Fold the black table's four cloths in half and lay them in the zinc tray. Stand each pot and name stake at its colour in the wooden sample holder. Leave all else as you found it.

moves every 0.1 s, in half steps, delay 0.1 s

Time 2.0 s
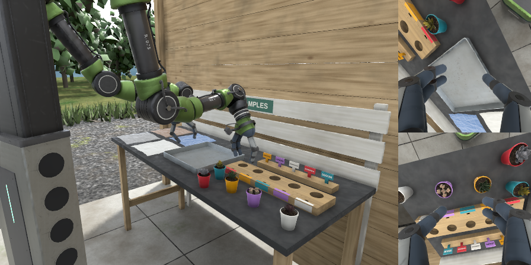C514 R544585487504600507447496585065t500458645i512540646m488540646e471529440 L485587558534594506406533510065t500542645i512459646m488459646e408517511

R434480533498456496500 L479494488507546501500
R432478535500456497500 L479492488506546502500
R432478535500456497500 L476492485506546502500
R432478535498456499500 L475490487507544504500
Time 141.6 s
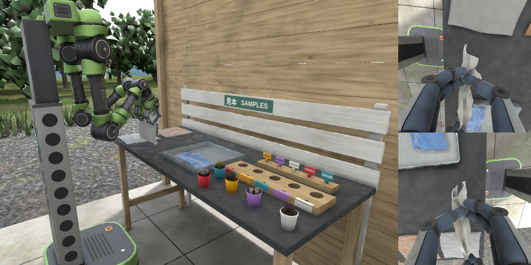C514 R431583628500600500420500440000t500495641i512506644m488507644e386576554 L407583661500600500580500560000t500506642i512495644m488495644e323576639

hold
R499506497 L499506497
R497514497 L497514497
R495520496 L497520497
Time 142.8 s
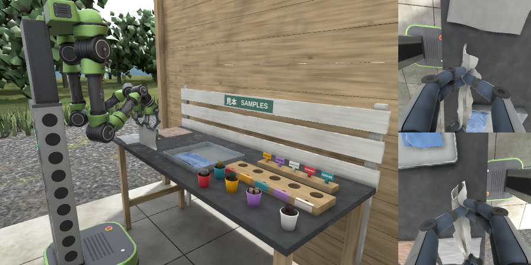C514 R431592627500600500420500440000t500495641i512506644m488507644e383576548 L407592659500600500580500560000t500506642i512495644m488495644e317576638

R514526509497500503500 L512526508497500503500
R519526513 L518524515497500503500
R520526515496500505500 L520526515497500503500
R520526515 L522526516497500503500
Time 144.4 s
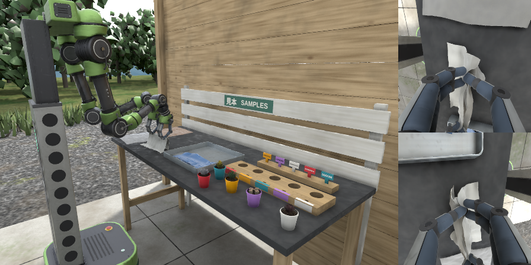C514 R446609638483598487422479442000t500495641i512506644m488507644e395574566 L422609670483598487579521558000t500506642i512495644m488495644e337574644

R527520520492502512500 L527520521492500512500
R527518520492502512500 L527518520492500512500
R527518521492500512500 L529518520492500512500
R527518520491500509500 L527518520491500509500
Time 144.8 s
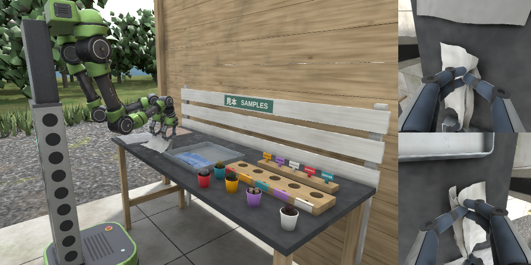C514 R451612641476595482423470443000t500495641i512506644m488507644e401572573 L427613674476595483577530557000t500506642i512495644m488495644e346571648

R527520520491500509500 L527518521491500509500
R527518520492500510500 L525518519492500510500
R525518519492500510500 L525518519492500510500
R525516519492500510500 L525518519492500510500
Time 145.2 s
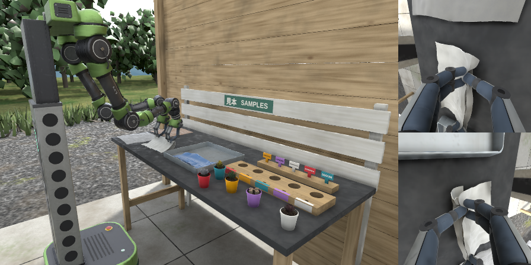C514 R456616645470592477426462445000t500495641i512506644m488507644e407568580 L431616678470593477575538555000t500506642i512495644m488495644e354568651

R525516519493500508500 L525516519493500508500
R525516519495500509500 L525516519495500509500
R524514516495500509500 L524514516495500509500
R522514516495500509500 L522514516495500509500
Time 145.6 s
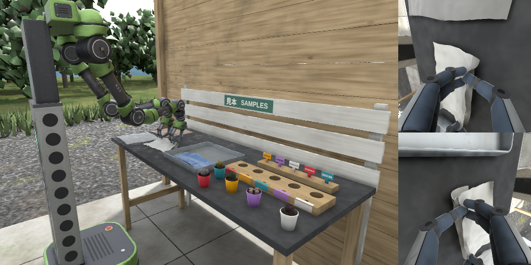C514 R460619648464589473428455447000t500495641i512506644m488507644e413564586 L436619681464589473572545553000t500506642i512495644m488495644e362563655

R522512516496500507500 L522512516494500506500
R520512515496500505500 L520510517496500505500
R520508515497500503500 L520508517497500503500
R520506515 L520506515
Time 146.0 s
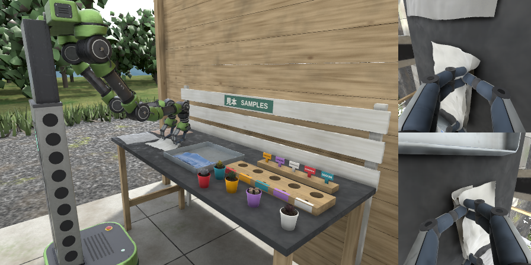C514 R464622651460587470430450448000t500495641i512506644m488507644e419558592 L440622684460587470570550551000t500506642i512495644m488495644e370558659

R518504515497500501500 L518506515497500501500
R518504515499500502500 L518506515499500502500
R515504511499500502500 L515504511
R511504506499500502500i500481490 L510502508499500502500
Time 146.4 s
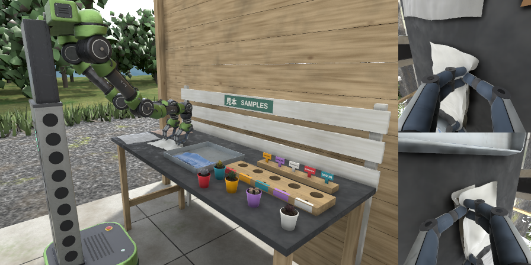C514 R468623654459586469431448449000t500495641i512506644m488507645e423554597 L444623686458586469569552550000t500506642i512495644m488495644e375553662

hold
hold
hold
hold
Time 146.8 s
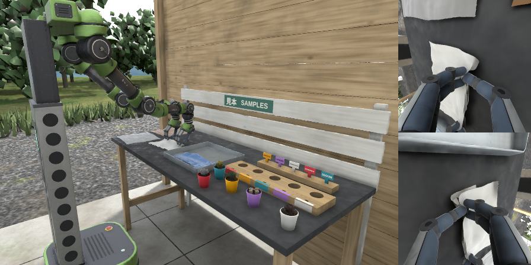C514 R469624655458585469432447449000t500495641i512506644m488507645e425551598 L445624688458585469569553550000t500506642i512495644m488495644e378551663

R498498499t500518490i500484492m500484492 L498498499501498498500t500481489i500514493m500514493
R498498499501500498500t500506497i500494497m500494497 Lt500493497i500504498m500504498
Rt500491503i500507501m500507501 Lt500508502i500492502m500492502
Rt500486504i500511502m500511502 Lt500513504i500487503m500487503
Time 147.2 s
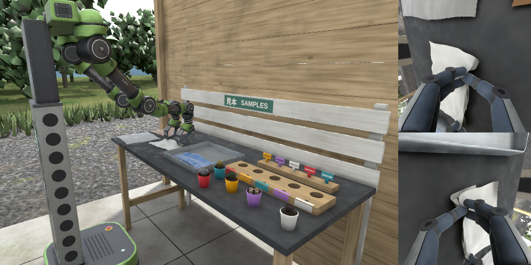C514 R469623655458585469432448449000t500495641i512507645m488507645e425551598 L445623688458585469569552551000t500506642i512495644m488495644e377551663

Rt500484504i500512502m500512502 Lt500515504i500486503m500487503
R498498499501500498500t500491502i500507501m500507501 Lt500508503i500492502m500492502
R502498501504500493500t500497501 L500500500506500494500t500502500m500497500
R504500501508500488500 L504500501510500489500
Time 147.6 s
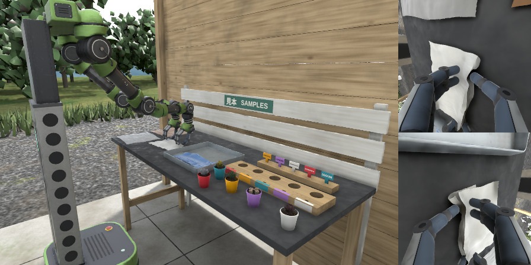C514 R469623655458586469431448449020t500480645i512517646m488518646e425552598 L445623688459585469569552551020t500519646i512482647m488482647e377551663

R505500504511500485500t500501500 L505500504512500483500
R505500504514500484500 L505498504512500483500
R505500504515500482500 L505500504513500481500
R507500504513500481500 L507500504514500484500
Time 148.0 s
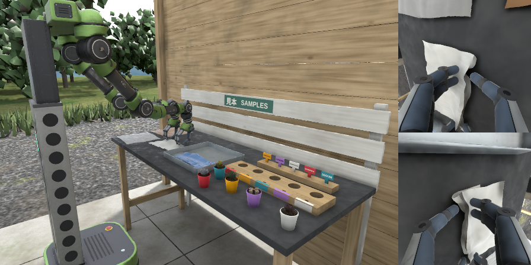C514 R470624656465590474428457446020t500481646i512518646m488518646e421555595 L446624688465590474572543554020t500519645i512481647m488482646e373555661

R507500504508500488500 L506500506510500489500
R508498507504500493500 L508500507
R508498507 L508498507
R510498508 L510498508
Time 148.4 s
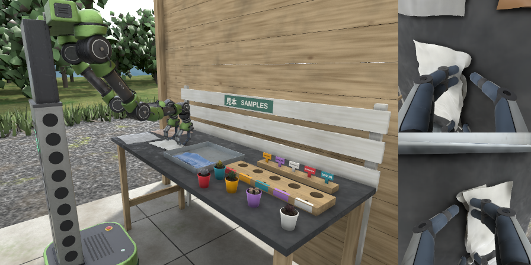C514 R472624657473594479424466444020t500481646i512518646m488518646e419558592 L448624690472594480575534556020t500519645i512481647m488482646e370558659

R508498507 L508498507
R509496505 L506496506501500498500
R509482505503500497500 L508482507501500496500
R510464508504500495500 L508466507504500493500
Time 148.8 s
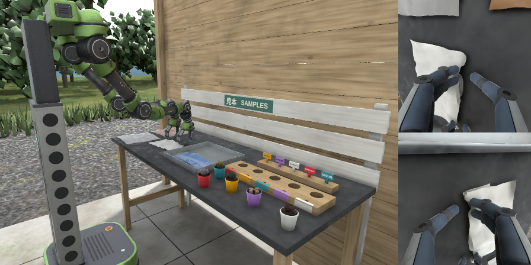C514 R474624658473594479424466444020t500481646i512518646m488518646e420557594 L450624691473594480575534556020t500519645i512481647m488482646e371557660

R510452508506500494500 L510452508504500493500
R508448507507500492500 L509448505507500492500
R502452501507500492500 L504450501507500492500
R492456493506500489500t500496500i500505500m500504500 L494456494508500490500t500505500i500496499m500496500
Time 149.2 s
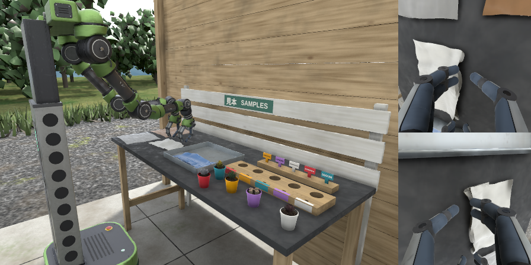C514 R476618660476596483423470443020t500481646i512518646m488518646e420557593 L452618693476596482577530557020t500519645i512481647m488482646e371557660

R480462485506500489500t500487500i500513500m500513500 L480462485508500490500t500513500i500488499m500487500
R470466477508500490500 L468466477508500490500i500488500
R463470473508500490500 L461470472508500490500t500509500
R460470470508500490500 L459470472508500490500
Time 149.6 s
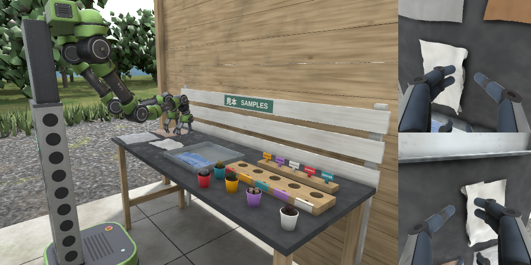C514 R474611658482597486422478442039t500471646i512527646m488527646e415562589 L450611691482597487578522558039t500529645i512473646m488473646e365561657

R460470470508500488500 L461472472508500488500
R461472472508500488500 L461472470508500488500
R461472472508500488500 L461472470508500490500
R461472472508500490500 L461470470508500490500
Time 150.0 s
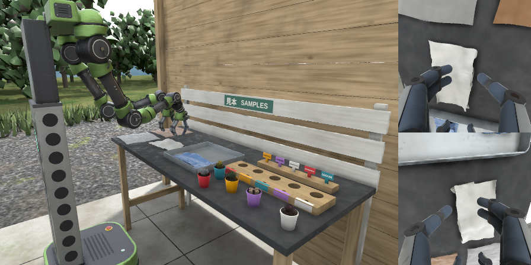C514 R468606654489599491420486441046t500468646i512531646m488531646e408567581 L443606686489599491579514559046t500532645i512469647m488469646e356567652

R461472470508500490500 L461470472508500490500
R461472470508500490500 L461472472508500488500
R461470470508500488500 L461472472508500488500
R463472473508500490500 L463474473508500490500
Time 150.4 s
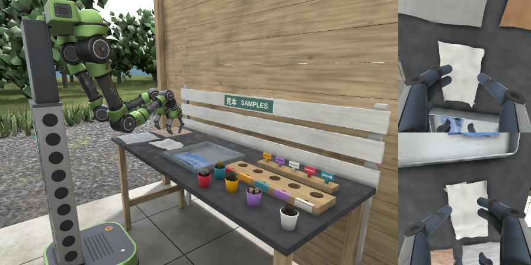C514 R461601649495600496420494441046t500468646i512531646m488531646e401571574 L437601682496600496580506560046t500532645i512469647m488469646e347571648

R473480480506500494500 L473480480506500494500
R487490489503500497500
R495496496
hold
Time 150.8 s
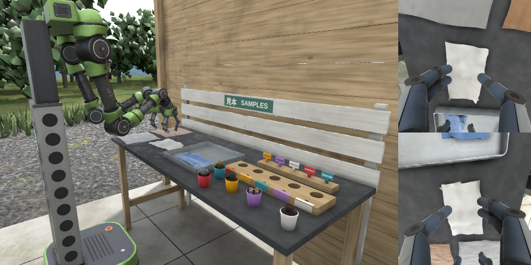C514 R457598646500600500420500441046t500468646i512531646m488531646e397573569 L432598678501600500580499560046t500532645i512469647m488469646e340573645

hold
hold
R494508498t500501500 L493508496t500499500i500501500
R493518496t500509498i500494499m500494499 L489518494t500492498i500507498m500506499
